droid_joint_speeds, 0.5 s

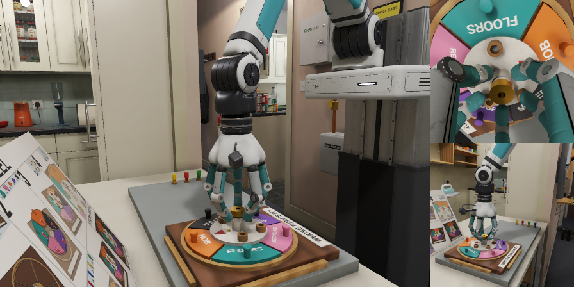R joints -20 51 96 0 32 103, 576 194 102, 0 0 -100, 12 -99 0, 44, tips 0 -30 146, 28 -10 147, 18 24 146, -18 24 147, -28 -9 146. Torso joints 838. Base. Camera 827 670 319, -39 -90 -16, -92 40 -3

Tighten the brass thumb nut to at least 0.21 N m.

[0.00, 0.00, 0.01, 0.02, -0.01, -0.47, 0.72, 0.000, 0.000, 0.000, 0.000, 0.000, 0.000, 0.000, 0.000, 0.000, 0.000, 0.000, 0.000, 0.000, 0.000, 0.000, 0.000, 0.000, 0.000, 0.000]
